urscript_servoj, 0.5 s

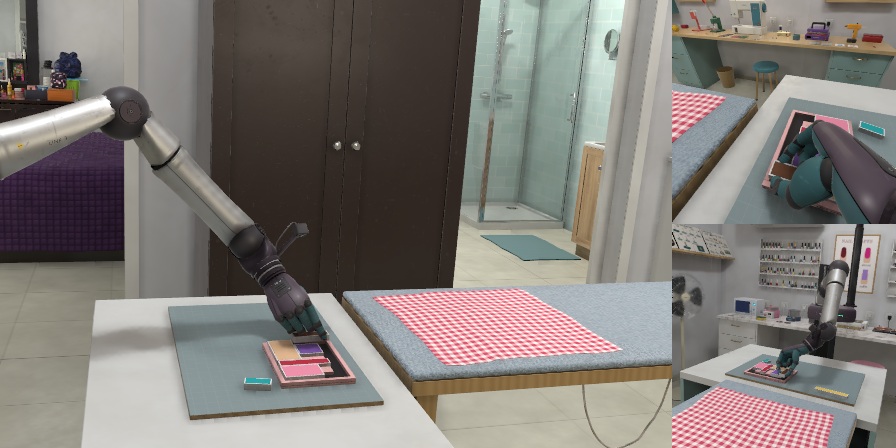R joints -6 74 -11 63 119 -43 -13, 737 -140 46, 56 -16 -82, -24 -97 2, 8, tips 15 32 124, 15 65 125, 7 45 63, -10 42 56, -22 41 51. Torso joints 762. Base. Camera 20 -1380 604, 50 84 -23, 86 -50 6
servoj([-0.1101, 1.2848, -0.1862, 1.1077, 2.0730, -0.7567, -0.2199])
rq_move(234)
set_thumb([0.015, 0.032, 0.124])
set_index([0.015, 0.065, 0.125])
set_middle([0.007, 0.045, 0.063])
set_ring([-0.010, 0.042, 0.056])
set_little([-0.022, 0.041, 0.051])
set_torso([0.762])
set_base([0.000, 0.000, 0.0000])

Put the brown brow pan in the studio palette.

servoj([-0.1092, 1.3009, -0.1881, 1.0994, 2.0677, -0.7554, -0.2136])
rq_move(255)
set_thumb([0.016, 0.044, 0.120])
set_index([0.017, 0.052, 0.121])
set_middle([0.007, 0.044, 0.063])
set_little([-0.021, 0.041, 0.051])
